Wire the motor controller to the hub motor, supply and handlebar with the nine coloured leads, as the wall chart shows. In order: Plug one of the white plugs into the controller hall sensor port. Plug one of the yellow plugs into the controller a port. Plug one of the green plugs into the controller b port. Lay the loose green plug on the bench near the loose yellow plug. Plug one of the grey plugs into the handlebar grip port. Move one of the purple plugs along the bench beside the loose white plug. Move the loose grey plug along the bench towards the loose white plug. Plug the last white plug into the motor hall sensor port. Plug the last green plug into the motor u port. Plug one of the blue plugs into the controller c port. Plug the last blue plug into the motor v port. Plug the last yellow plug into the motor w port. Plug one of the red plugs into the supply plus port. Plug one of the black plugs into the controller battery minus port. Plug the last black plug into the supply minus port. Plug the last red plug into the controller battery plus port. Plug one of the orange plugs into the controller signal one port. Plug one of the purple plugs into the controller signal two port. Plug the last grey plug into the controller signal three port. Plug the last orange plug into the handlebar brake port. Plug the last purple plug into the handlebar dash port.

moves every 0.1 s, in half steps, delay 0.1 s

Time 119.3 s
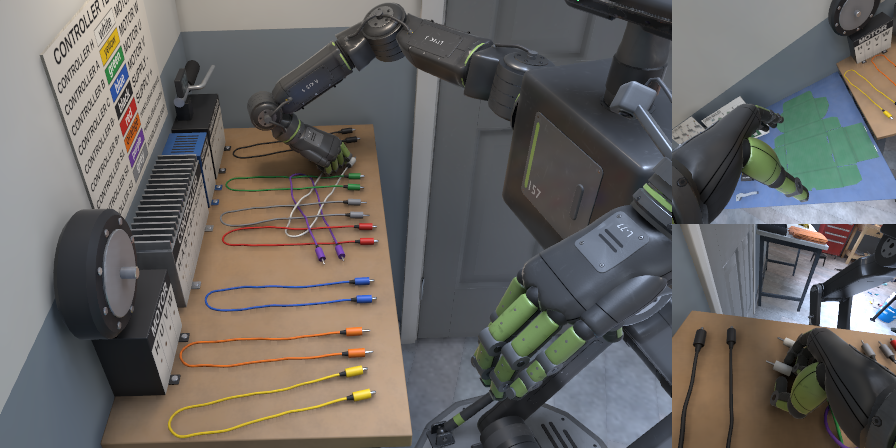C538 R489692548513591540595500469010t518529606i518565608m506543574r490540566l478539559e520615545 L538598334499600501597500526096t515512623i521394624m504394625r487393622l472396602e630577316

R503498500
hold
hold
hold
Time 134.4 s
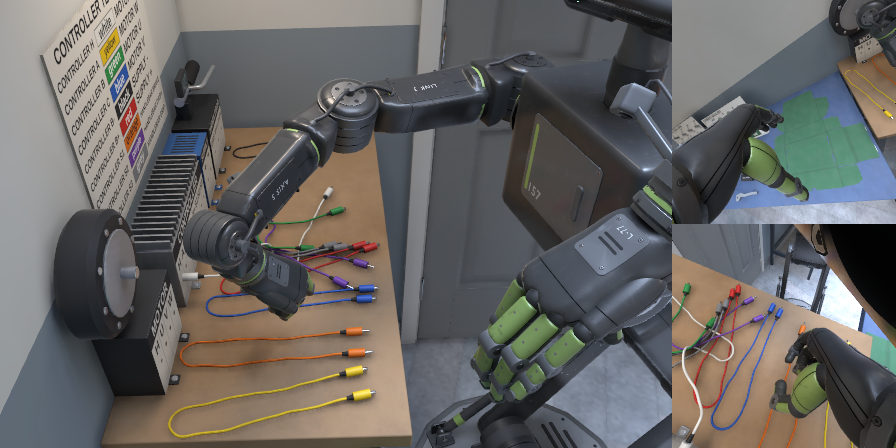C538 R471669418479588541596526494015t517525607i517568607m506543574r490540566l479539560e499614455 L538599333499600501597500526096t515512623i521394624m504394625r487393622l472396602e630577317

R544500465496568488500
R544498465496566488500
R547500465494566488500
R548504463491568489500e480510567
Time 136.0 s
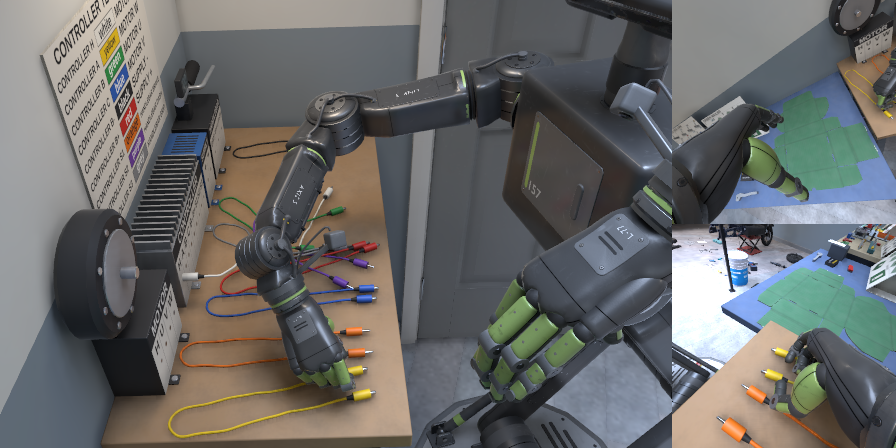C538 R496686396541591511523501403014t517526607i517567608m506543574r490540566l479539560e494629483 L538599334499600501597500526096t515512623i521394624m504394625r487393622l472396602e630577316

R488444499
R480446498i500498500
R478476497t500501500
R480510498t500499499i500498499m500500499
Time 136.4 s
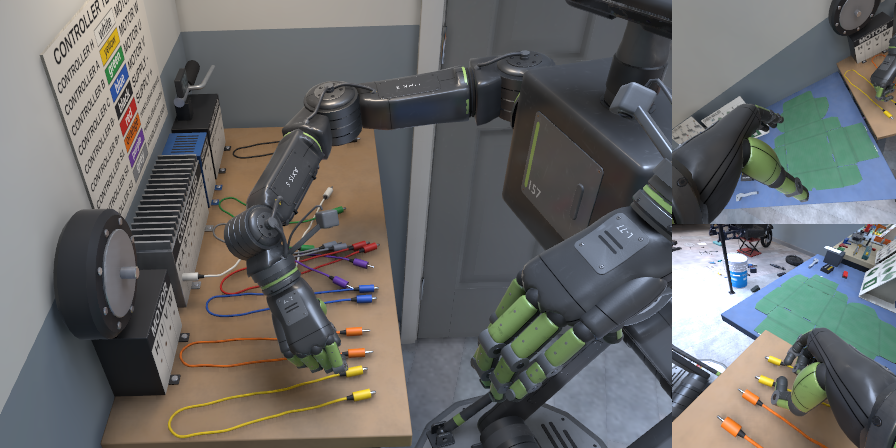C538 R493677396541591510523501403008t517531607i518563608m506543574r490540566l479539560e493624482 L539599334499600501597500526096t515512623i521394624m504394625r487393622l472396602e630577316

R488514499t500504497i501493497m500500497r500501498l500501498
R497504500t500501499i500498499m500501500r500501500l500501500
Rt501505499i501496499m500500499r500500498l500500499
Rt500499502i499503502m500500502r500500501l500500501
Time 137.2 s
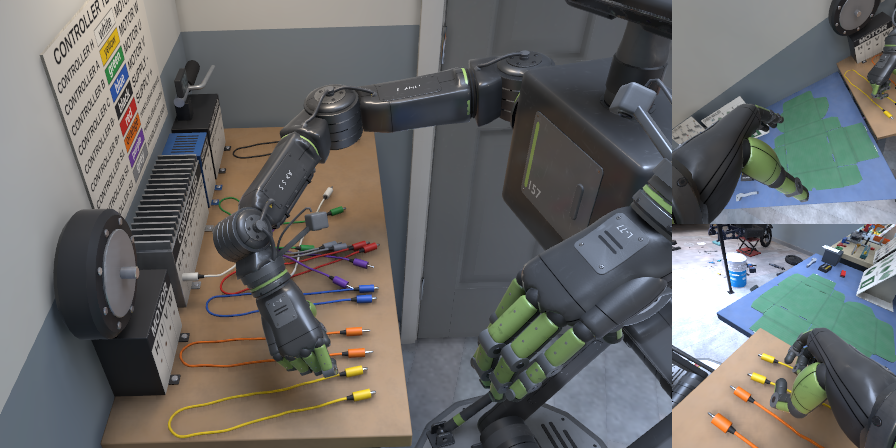C538 R490675394541591510523501403015t517526606i517568607m506543574r490541566l478539559e493623480 L538599334499600501597500526096t515512623i521394624m504394625r487393622l472396602e630577316

R548478460
R554522462500498500500
R542560476
R524570490498498499500
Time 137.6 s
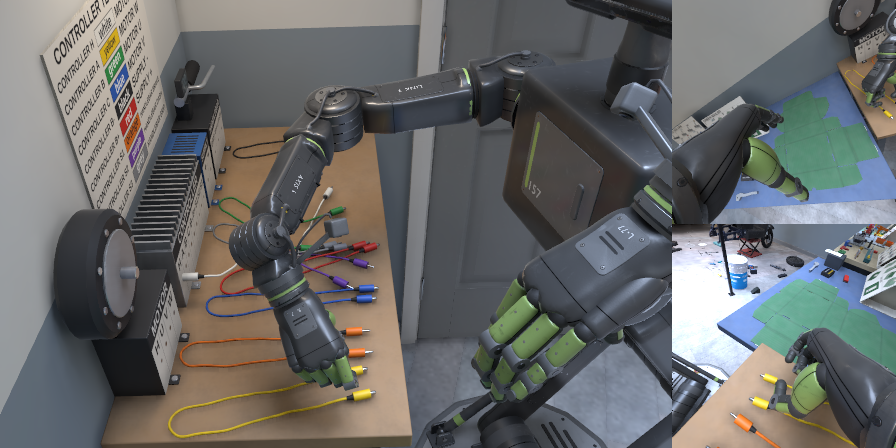C538 R499679387541591511524501403016t517525606i517568607m506543574r490541566l478539559e494625475 L539599333499600501597500526096t515512623i521394624m504394625r487393622l472396602e630577316

R508556499
R502528501
hold
R503498502
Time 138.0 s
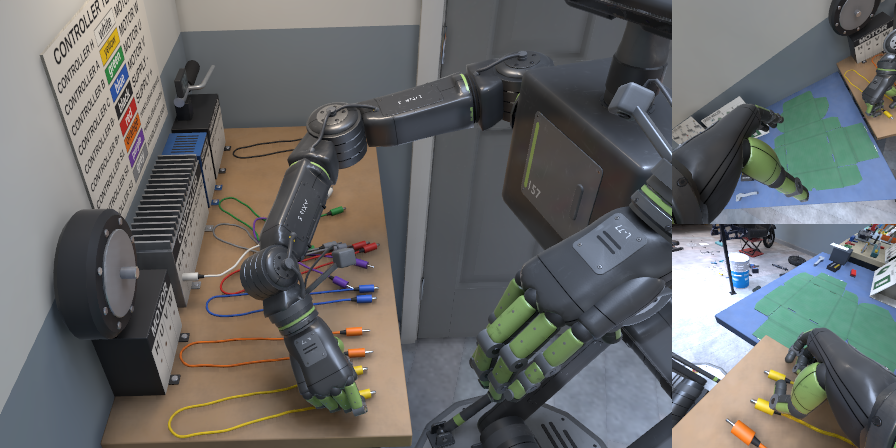C538 R500687386541590511524500403016t517525606i517568607m506543574r490541566l478539559e495630474 L538599334499600501597500526096t515512623i521394624m504394625r487393622l472396602e630577316

hold
R500500503t500505500i500495500
R503514507500502500500
R506528509500504500500
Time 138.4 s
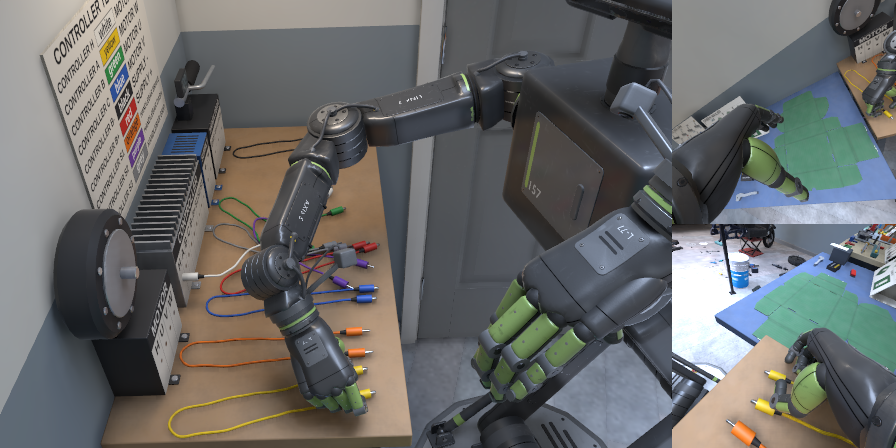C538 R500688386541591510524500403011t517528606i517565608m506543574r490541566l478539559e495630474 L538599334499600501597500526096t515512623i521394624m504394625r487393622l472396602e630577316

R507526507i500495500
R505516503t500501500i501495500
R502508501t500502500i501495500
Rt500503500i501495500
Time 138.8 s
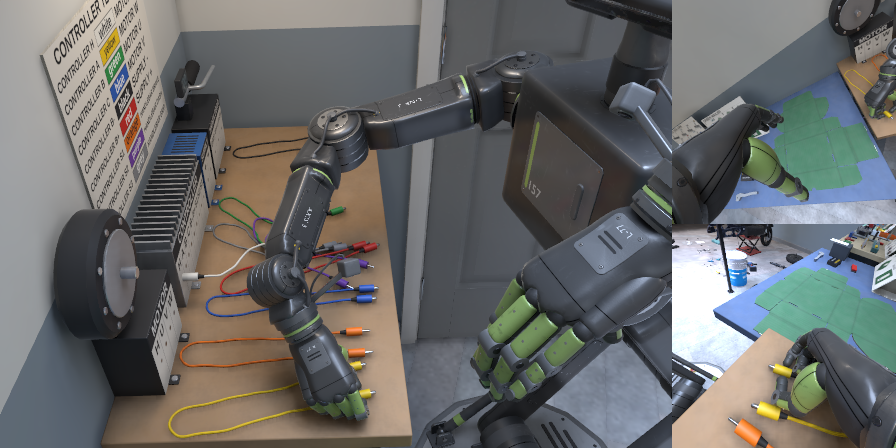C538 R501693387541591510523501403005t518531606i518560608m506543574r490541566l478539559e495633475 L538599334499600501597500526096t515512623i521394624m504394625r487393622l472396602e630577316

Rt500504500i500495500
Rt500499500i499500500
R502498504t501504498i501496497m500500498r500500499l501500499
Rt501509495i502492494m500500497r500500497l501500497
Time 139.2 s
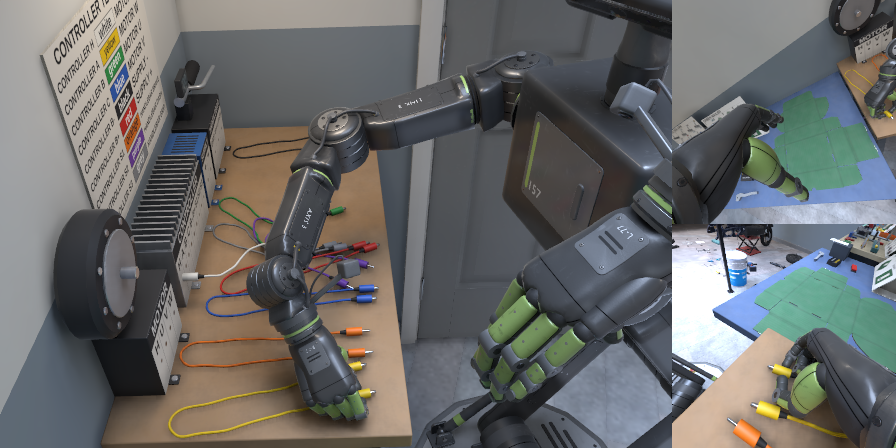C538 R501693387541591510523501403004t518532606i518558608m506543574r490541566l479539559e495633475 L538599334499600501597500526096t515512623i521394624m504394625r487393622l472396602e630577316

Rt501510495i502491495m500500497
Rt500504498i500495498m500500497r500500497l501500497
R502494501m500500497r500500497l500500498
R500476503t500506497i501493496m500500497l500500498
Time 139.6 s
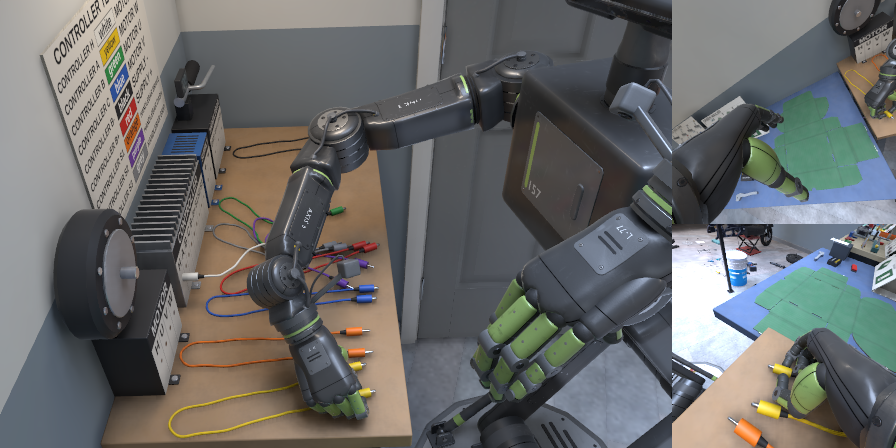C538 R501693387541590510523501403002t518534606i518558608m507544570r491540562l479540556e495633475 L538599334499600501597500526096t515512623i521394624m504394625r487393622l472396602e630577316

R499452504500494500500i502492495m500500497r500500497l500500498
R492430511503476502500t501509496i502489495m500500497l500501498
R486420520509456504500i502489495m500500497r499500497l500501498
R474428530511442505500t501512494i502487493m500500497l500501498
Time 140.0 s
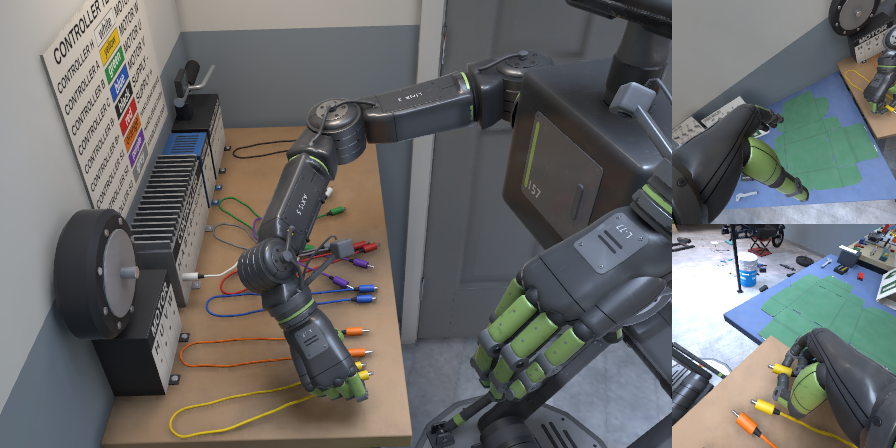C538 R499679390538591520539504408001t518534606i518557608m507544566r490540559l479540553e495625471 L538599334499600501597500526096t515512623i521394624m504394625r487393622l472396602e630577316

R464446543511436505500t501514493i503485491r500501498l500501498
R459464552511434508500t502516491i503484489m500501498
R457480553510434510500t502518489i501482487l500501499
R460490553510434510500t503520488i503481486m500501499r500501499
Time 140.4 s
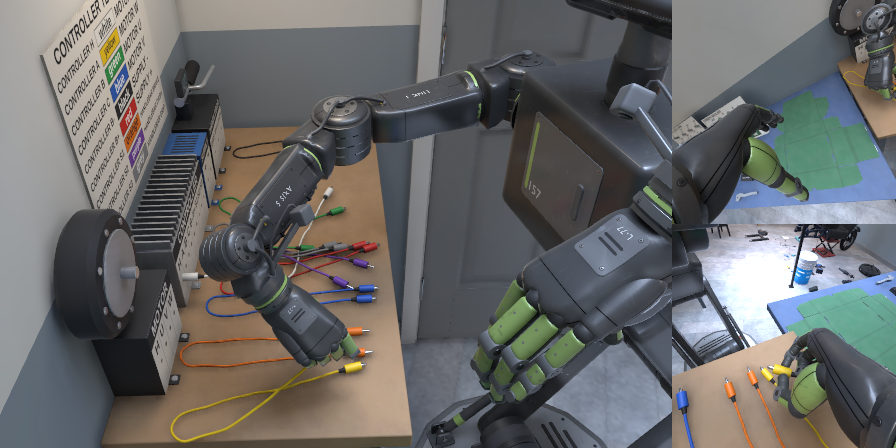C538 R490672400518590540576513436001t517534606i519557608m507544563r490541557l478541551e498619458 L538599333499600501597500526096t515512623i521394624m504394625r487393622l472396602e630577316

R463496552509434511500
R464498551506434512500r499501499
R464498551505434513500i504481486r499501499
R465498549505434513500
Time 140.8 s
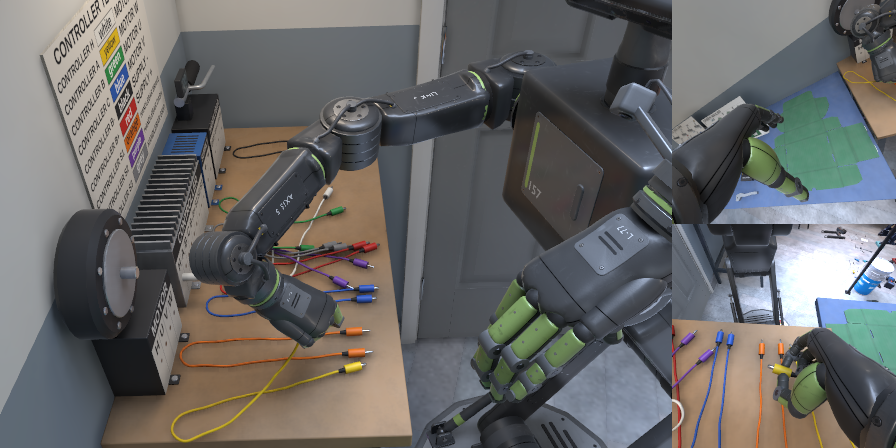C538 R481671410489588545595522480001t517535606i519557608m507545563r490542556l478542551e500615453 L538599333499600501597500526096t515512623i521394624m504394625r487393622l472396602e630577316

R465500549504434512500
R465498549501436513500
R467498550498436513500t503518489i504482488r500501500
R466498552496436512500t502515492i503485491m500500499
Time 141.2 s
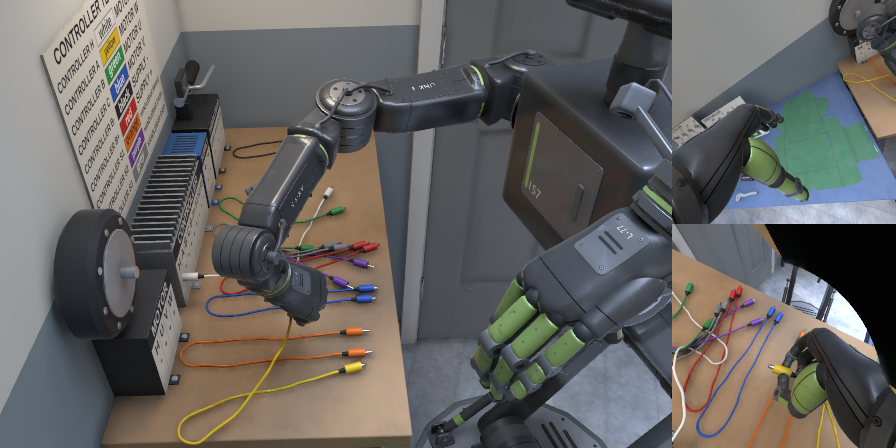C538 R472671420460586533591532527001t517535606i519557608m507545563r490543556l478542551e497610461 L538599334499600501597500526096t515512623i521394624m504394625r487393622l472396602e630577316

R466498552495436511500t502513493i503487492
R464498551493436510500t502515492i503485490
R463498552493436510500t502513493i503487492
R459500554491436509500t502512494
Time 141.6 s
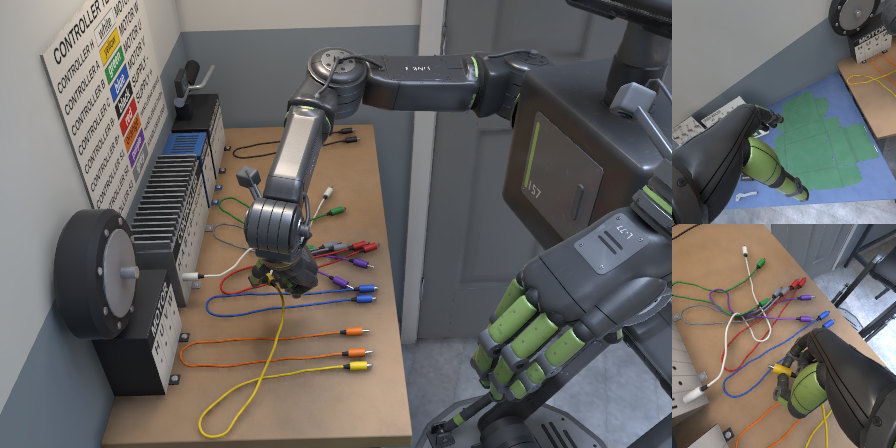C538 R463671430443582505565541564001t518535606i518557608m507545562r490543556l478542551e494605478 L538599334499600501597500526096t515512623i521394624m504394625r487393622l472396602e630577316

R456500555490436507500t501509495i502489494
R452504557489436505500t501509496i502490495
R446510555489438505500
R438520549489440502500t501510495i502489493
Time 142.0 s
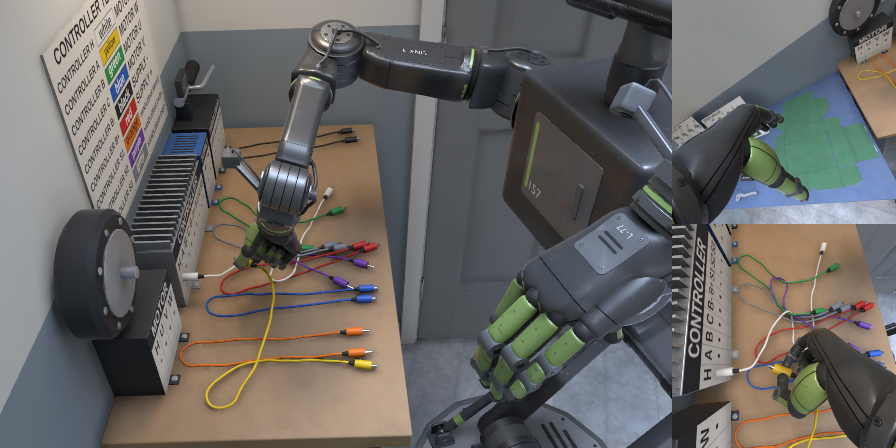C538 R452672440445578471527549583002t518534606i518557608m507545562r490543556l478542551e495603499 L538599334499600501597500526096t515512623i521394624m504394625r487393622l472396602e630577316

R435530540490446500500t501512494i503487492
R441532527492462501500t501514492i503485490m500500501
R456528513496480502500t502516491i504484489
R477516505499492502500t502518490i504482488
